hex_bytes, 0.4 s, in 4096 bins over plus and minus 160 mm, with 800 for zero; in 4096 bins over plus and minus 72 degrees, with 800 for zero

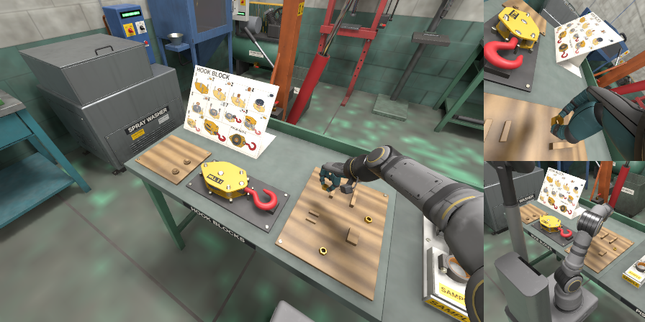R 264 502 409, 0 100 0, -38 0 92, 7, tips 13 25 104, 13 51 105, 5 38 53. Base. Camera 589, 0 70 72, 100 0 0

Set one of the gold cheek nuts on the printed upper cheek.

7F87F97FF800800800FFF800800800800800800800800800775A65801
